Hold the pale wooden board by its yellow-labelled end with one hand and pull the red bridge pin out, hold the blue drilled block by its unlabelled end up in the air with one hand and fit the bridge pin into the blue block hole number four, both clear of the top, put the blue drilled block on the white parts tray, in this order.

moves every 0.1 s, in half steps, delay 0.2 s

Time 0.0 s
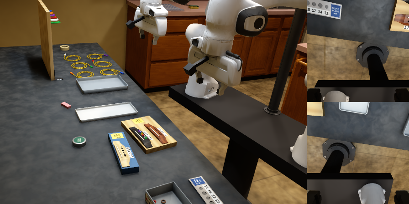C527 R501598581500600500444500583080e585527665 L552601474500600500444500583080e665528509

hold
L494506499500504500500
L486514499500512502500
L469530499500524502500
L453544499497538503500
L441556499497550503500
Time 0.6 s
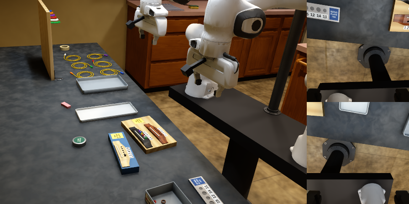C527 R501598581500600500444500583080e585527665 L549603474499600500450500586080e663528509

L434560499499554506500
L431564498498556508500
L431566498499556506500
L431564498501556506500
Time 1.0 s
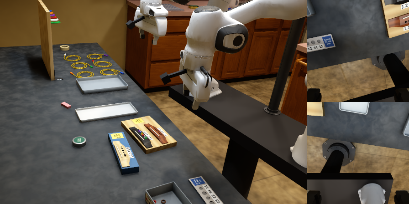C527 R501598581500600500444500583080e585527665 L536615473496600500486500599080e652531504

L431564498502556509500
L431564498502556509500
L431564498503556507500
L431564496503556507500
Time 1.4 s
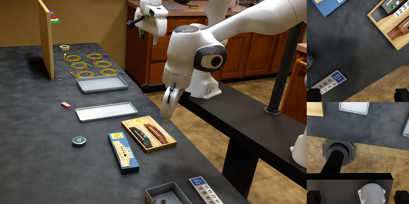C527 R501598581500600500444500583080e585527665 L521630473492600503530499595080e637539498

L431566498503554507500
L431564498503554507500
L431564498505556505500
L433562497505554505500
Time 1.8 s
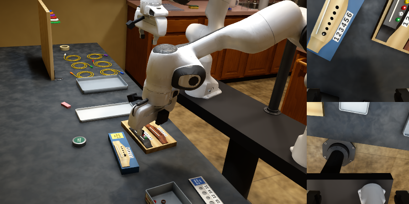C527 R501598581500600500444500583080e585527665 L505644473491599509567499574080e623553491

L439560498505550505500
L451546501503538505500
L467530499501524502500
L482514500501514502500
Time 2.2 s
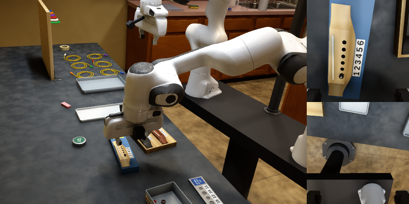C527 R501598581500600500444500583080e585527665 L492657473494599515591499541080e610573485

hold
hold
hold
L500502498
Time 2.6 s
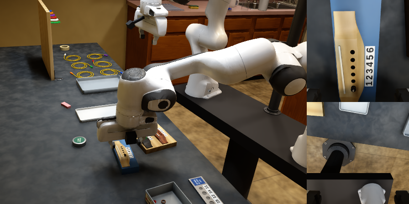C527 R501598581500600500444500583080e585527665 L488660473495598517595500532080e606582485

L500516498
L498534500
L498554500
L498562500500498500500
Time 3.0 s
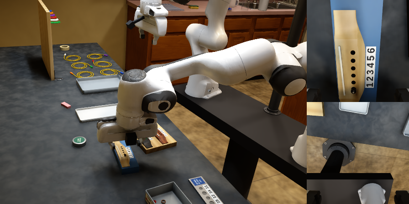C527 R501598581500600500444500583080e585527665 L488662472494598517594500533080e606582485

L498552500
L500534502
L500514500
hold
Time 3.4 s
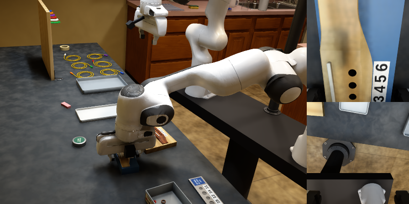C527 R501598581500600500444500583080e585527665 L488674472494598517594500534080e604589485

L500500500
L500500500498500500460
L500500500500500500460
L500500502500500500460
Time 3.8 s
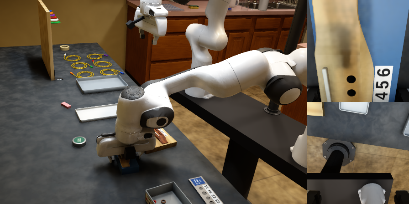C527 R501598581500600500444500583080e585527665 L488675472494598517594500534080e604590485

hold
hold
L500500500500500500460
L500500498500500500490
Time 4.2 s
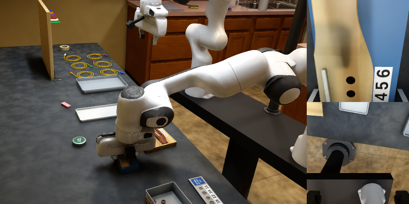C527 R501598581500600500444500583080e585527665 L488675472494599516594500534060e604590485

L500500498500500500490
L500500500500500500490
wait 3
L500500500
hold
hold
L500486500
L500470500
L498442500500498502500
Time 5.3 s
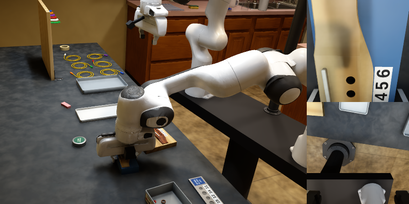C527 R501598581500600500444500583080e585527665 L488675472494599516594500534060e604590485

L498424500500492500500
L496428499502474500500
L494450501502458500500
L492478500500450500500
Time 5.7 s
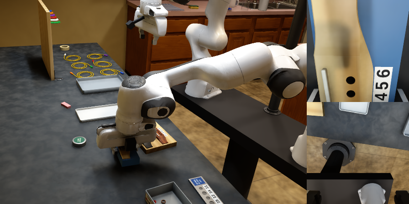C527 R501598581500600500444500583080e585527665 L488664472493599515593501536060e606584486

L490492500500446500500
L492498498500446500500
L492500498500446500500
L492498500500446500500
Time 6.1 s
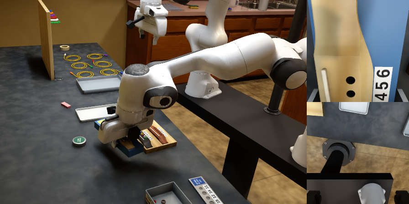C527 R501598581500600500444500583080e585527665 L486657472488598513573500569060e607579488

L490498500500446500500
L490498498500446502500
L492500500500446502500
L492500500498446500500
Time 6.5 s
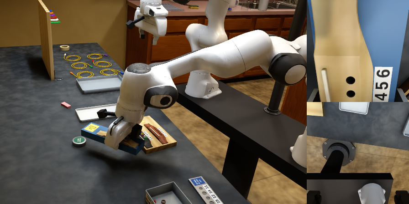C527 R501598581500600500444500583080e585527665 L484657472484598507537500593060e606578491

L492506500498448500500
L494532501500456500500
L496556499500468500500
L499568498500484500500
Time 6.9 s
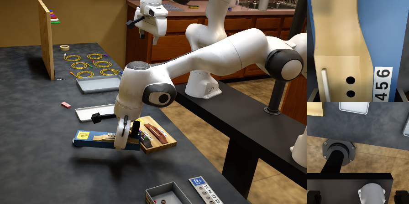C527 R501598581500600500444500583080e585527665 L482658472482598499495500600060e605578495

L498562500
L498544500
L500528500500500502520
L500510500
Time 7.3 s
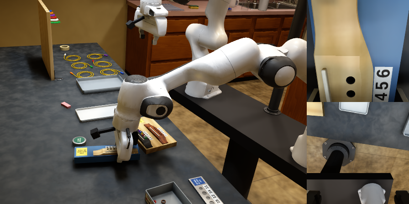C527 R501598581500600500444500583080e585527665 L482671472483599497480500598060e602586496

L500502500
L500500500500500500500
hold
hold
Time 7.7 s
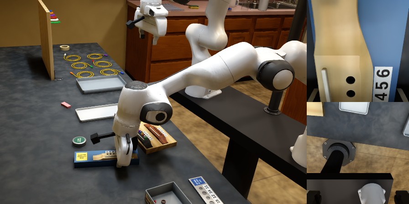C527 R501598581500600500444500583080e585527665 L482675472483598497480500598062e601588496

hold
hold
R500510490500504498460 L500488500
R499524477501512494460 L500472500
R497546460502520490460 L500446500
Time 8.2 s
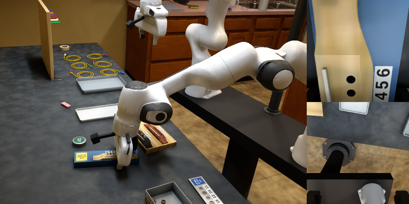C527 R501598581500600500444500583080e585527665 L482675472483598497480500598080e601588496

R496562446501528486500 L503432505500504500500
R497574434502534484500 L510430519499520504500
R496576427500534484460 L521448536499538506460
R497578425498534481460 L526470545500548508460
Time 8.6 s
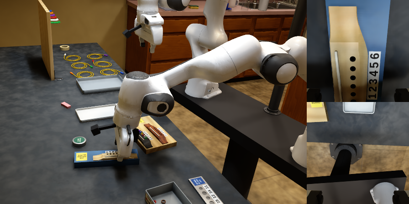C527 R501605575506600501454502589076e577526657 L482666472482598497480500598080e603581497

R494578427496536481475 L528488549502552511460
R496578427496536483500 L529496550502552511500
R499578426493536484500 L531496550504552511500
R497578425491536484500 L531494550506552510500
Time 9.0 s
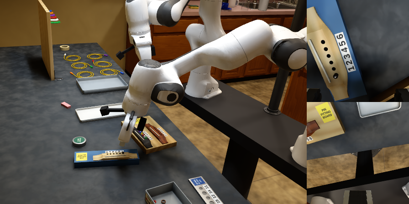C527 R499624557521598497485506599000e562530644 L487657481475597503515500599080e610568496

R495578425491536484500 L529498550508552508500
R494578427490536483500 L529502550508554508460
R496578429489536485500 L530508548508554508468
R496580446489536487500 L526512545509550506500
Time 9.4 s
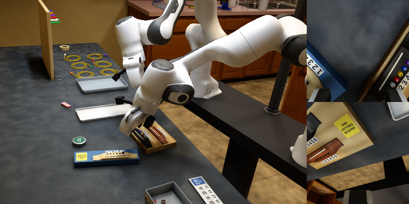C527 R499641541531594486513510599000e549538631 L494656493472594517554501584048e616561491

R496580462486532489500 L523514540509544504500
R496562483490524491500 L518512527507530504500
R499540494493516496500 L511510515506518501500
R498516500 L504504507504508501500
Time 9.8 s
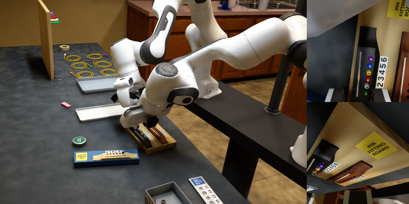C527 R498659528536588470540514590000e540548622 L500658503476592532582501558019e618560486

hold
hold
R502498500500500500500
R502502500 L500502500
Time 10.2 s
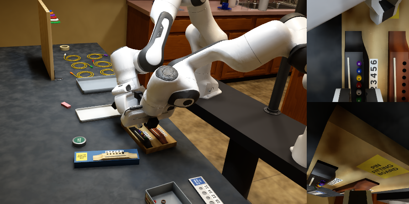C527 R497664528535587465547516587000e538550621 L502659505478591536586501550016e619561484

R500510498 L500506500
R500518498 L500512500500500498500
R500522498 L502522500500502498500
R502520499 L502526500
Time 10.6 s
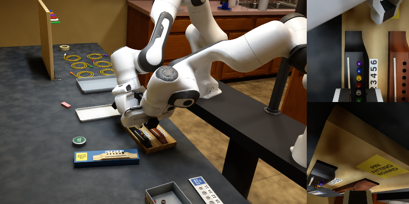C527 R498665528535587465547516587000e537551620 L502659505478591536586501551016e618561484

R500516498 L500522500
R500512500 L500516500
R500512502
R500516502 L502502500
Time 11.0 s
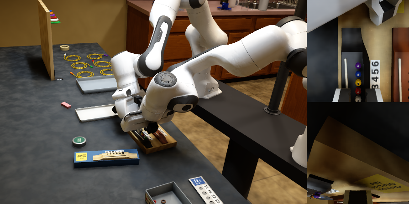C527 R498669527535587465547516587000e536553619 L502664505479591537587500550016e617564483

R500518502
hold
hold
hold
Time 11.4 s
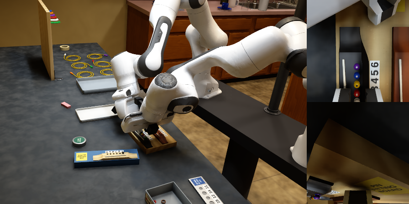C527 R498670527535587465547516587000e536553619 L502665505479591537587500550016e617564483

L496508499
L496514499502500499500
L498514500
L500510500500500500500
hold
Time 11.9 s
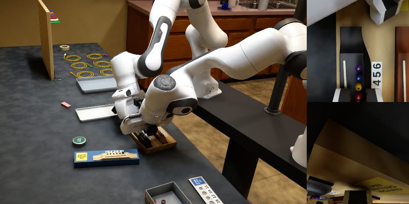C527 R498670527535587465547516587000e536553619 L502667505480590537587499550016e616566483

L500508500500500500484
hold
hold
hold
hold
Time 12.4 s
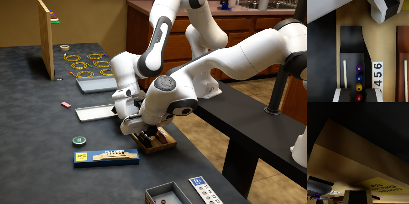C527 R498670527535587465547516587000e536553619 L502667505479590537587500550016e616566482

hold
L502506500
L502502500
L502498500
L502494500
L502488500
L500480502
L500474502
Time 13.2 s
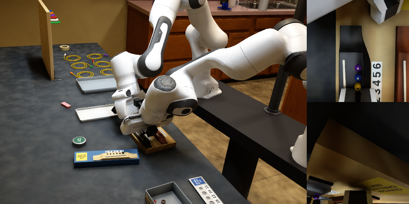C527 R498670527535587465547516587000e536553619 L502667505479590537587500550005e616566482

L500470502
L500470500
L500470498
L499474498
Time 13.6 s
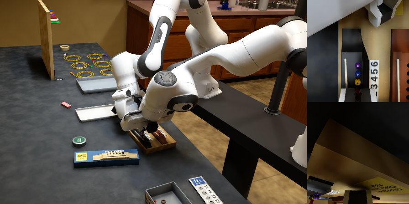C527 R498670527535587465547516587000e536553619 L502662505479591537587500550005e617563483

L498480500
L500490500
hold
hold
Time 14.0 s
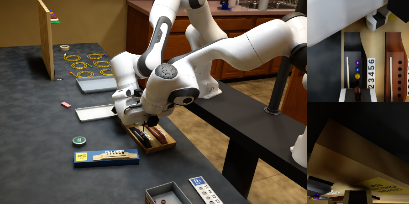C527 R498670527535587465547516587000e536553619 L502657505479590537587499550005e619561484

hold
hold
R501504502 L501494488500506500500
R500488500 L502484474500512500500
R500458492501498502500 L506470448500520500500
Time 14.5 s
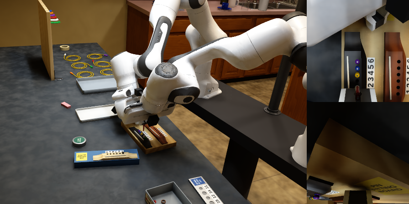C527 R498670527535587465547516587000e536553619 L502656505479590537587499550005e619560484

R497436479506492510540 L510458430500530498500
R491452449513482524540 L511450416502534499500
R487486423521474536540 L510448412502536499500
R486502410523472542540 L511448408500538498500
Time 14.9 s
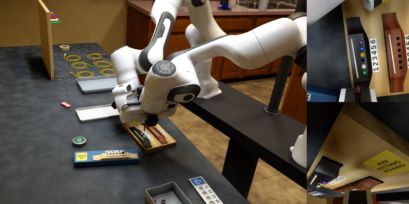C527 R497662525533588467544516588000e539550619 L503650495485591539594500535005e622560479

R484502410520472546540 L513446409500538498500
R484502408516470547540 L513446409500538498500
R484502408513470548540 L511448410500538498500
R483502412510472547540 L511452418500534498500
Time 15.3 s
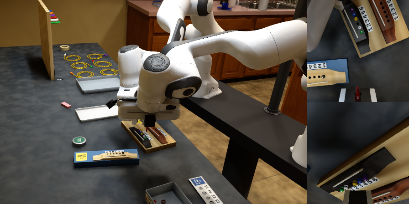C527 R494659507511599487521510597000e544559606 L505638475498591542600499507005e622564474

R484502416508474545540 L508458428499530498500
R484502418504476544540 L507470444499524498500
R486500419502474544500 L506482464501518496500
R491500434500478537500 L506492483501510496500
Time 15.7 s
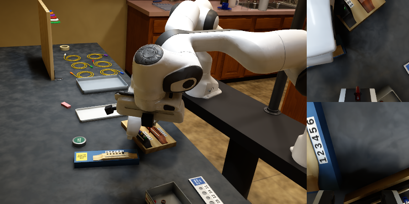C527 R490659488479598495497504600059e549574594 L508627457509591541598499481005e616575472

R494502455498486524500
R495500478499494514500 L501500502499502498500
R498502491 Le499500504
Le503492497
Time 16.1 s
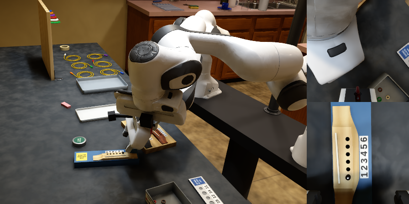C527 R488659474457590492481500598080e553588587 L509624451513590541596498473005e609588476

Le506488493
L500500500e505488495
hold
hold
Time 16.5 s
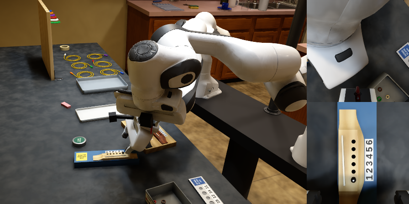C527 R488659473454589491481500598080e553589586 L509624451514591540596498472005e608589477

R498506500
R498516500
R498532500 Le502496499
R500546500500498502500
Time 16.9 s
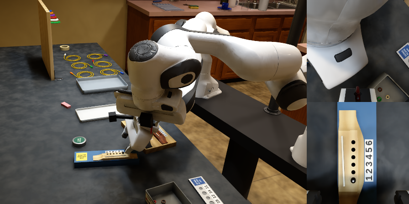C527 R488660473454588491481500598080e553590586 L509624451514590540596498472005e608588476

R500552500 Le505492495
R499550498 Le505492495
R499538498 Le505490495
R500526500
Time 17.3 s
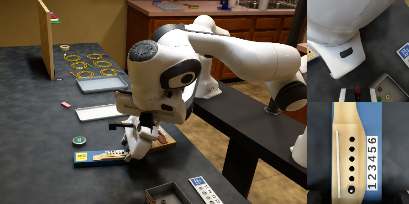C527 R487669473454588491480500598080e553595585 L509624452514590540596497472005e608589477

R500510500 Le505492495
Le505490495
Le505490495
R500500500500500500475 Le505490495
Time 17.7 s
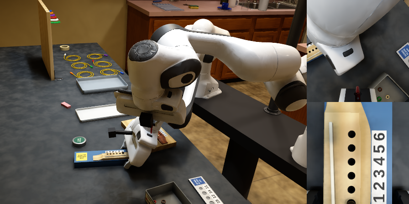C527 R487675473454588491480500598080e552600585 L509624451514590540596497472005e608589477

Le505490495
hold
hold
hold
hold
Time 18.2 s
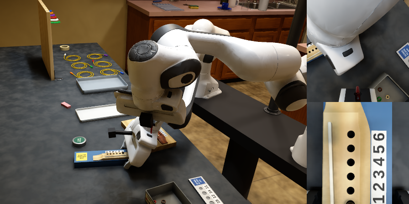C527 R487675473454588491480500598076e552600585 L509624452514590540596497472005e608589477

hold
hold
R500500500500500500493
R500500500500500500504 Le505492497
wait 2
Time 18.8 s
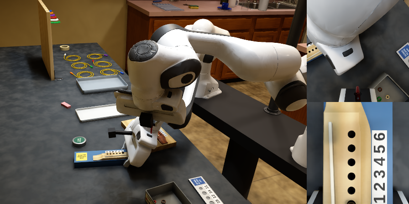C527 R487675473454588491480500598060e552600585 L509624451514590540596497472005e608589477

hold
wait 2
R500486500
R500470500 Le505490495
R502442500 L498500508e512476491
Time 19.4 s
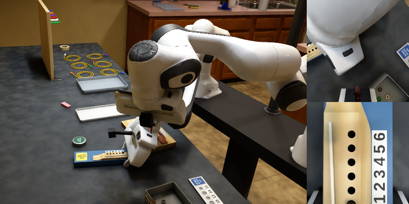C527 R487675473454588491480500598060e552600585 L509624451514590540596497472005e608589477

R505426505500494500500 L497498514
R513426522500478500500 L496498526
R523444540500464500500 L493500539
R534462555500454500500 L494498552
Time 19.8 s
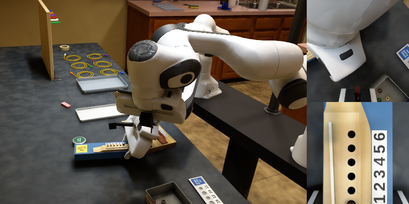C527 R487667473454588490479500598060e553590586 L509624452515590540596497472005e609586476

R537472560500448500500 L491498564
R538480564502446499500 L492498570
R539480562502446499500 L493498572
R539480560500446498500 L493500572
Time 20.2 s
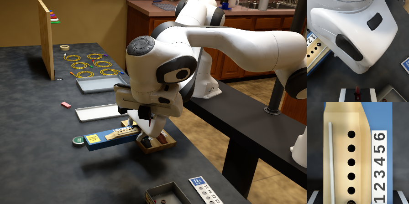C527 R494654484459588474446500584060e555565596 L507624464515590540596497472005e614576475

R539480562500446498500 L493500572
R535480560502448499500 L496502569
R533480553500452498500 L504504564
R524486538500464498500 L508508555
